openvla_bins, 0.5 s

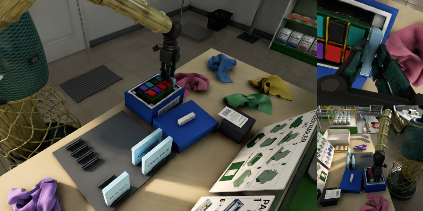R 45 -153 1044, -4 71 70, 68 -49 54, 20. Base. Camera 756, 6 -72 -69

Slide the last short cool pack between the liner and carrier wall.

128 129 129 128 128 128 79 128 128 128
